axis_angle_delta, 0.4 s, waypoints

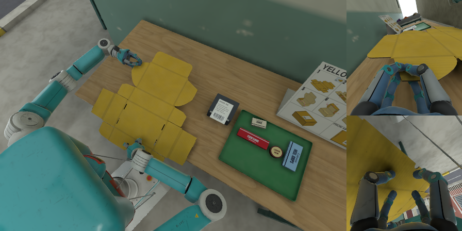R 268 34 803, -1 58 -81, -31 77 55, 50, tips 0 -32 123, 31 0 123, 0 31 123, -31 0 123. L 593 330 904, 32 -94 -14, -83 -35 44, 2, tips 0 6 122, 6 0 123, 0 -9 122, -8 0 122. Base. Camera 312 -251 1632, 25 29 -92, 71 -70 -4

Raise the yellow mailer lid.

right position: 0.0 -0.1 1.8; rotation: 0.80 0.48 0.36 0.1; gripper: 4.4; thumb: 0.0 0.4 0.0; index: -0.5 0.0 0.0; middle: 0.0 -0.5 0.0; ring: 0.5 0.0 0.0
left position: 0.1 0.1 0.0; rotation: 0.98 -0.16 -0.06 0.1; gripper: 0.0; thumb: 0.0 -2.1 -1.5; index: -3.1 0.0 -2.7; middle: 0.0 2.8 -2.2; ring: 2.8 0.0 -2.3
base: 0.0 0.0 0.0
